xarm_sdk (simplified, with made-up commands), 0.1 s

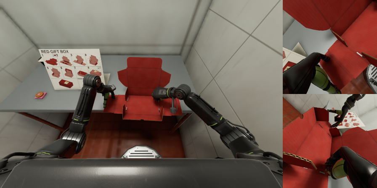R 468 -111 843, 32 -3 -95, 30 95 7, 0, tips 15 36 124, 23 48 124, 5 48 124, -10 43 56, -22 42 51. L 447 225 842, -37 9 -92, -90 23 38, 96, tips 15 12 123, 23 -105 125, 6 -106 125, -9 -41 66, -21 -39 60. Base. Head 0 54. Camera 96 0 1407, 59 0 -81, 0 -100 0
right.set_servo_cartesian([468.2, -110.8, 843.5, 176.0, 18.2, 161.4])
right.set_gripper_position(0)
right.move_thumb(14.8, 36.2, 123.7)
right.move_index(23.4, 47.8, 124.2)
right.move_middle(5.2, 48.4, 124.5)
right.move_ring(-10.0, 43.1, 55.8)
right.move_little(-22.2, 42.0, 51.1)
left.set_servo_cartesian([446.6, 225.2, 842.1, 157.4, -0.3, -104.0])
left.set_gripper_position(850)
left.move_thumb(15.3, 12.4, 122.9)
left.move_index(23.5, -105.0, 124.6)
left.move_middle(6.1, -106.4, 125.2)
left.move_ring(-9.5, -40.5, 66.1)
left.move_little(-21.4, -38.8, 59.8)
base.move(0.0, 0.0, 0.0)
head.move(0.0, 53.6)

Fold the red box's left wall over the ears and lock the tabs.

right.set_servo_cartesian([468.3, -111.2, 842.7, 176.0, 18.1, 161.4])
right.move_thumb(16.9, 65.3, 110.7)
right.move_index(18.5, 32.3, 115.6)
right.move_middle(4.9, 34.4, 115.6)
right.move_ring(-10.1, 43.2, 55.7)
right.move_little(-21.9, 42.1, 51.1)
left.set_servo_cartesian([439.4, 225.8, 831.2, 157.9, -0.2, -103.0])
left.set_gripper_position(846)
left.move_index(23.3, -105.7, 123.8)
left.move_middle(6.1, -106.6, 125.2)
left.move_little(-21.3, -38.8, 59.9)
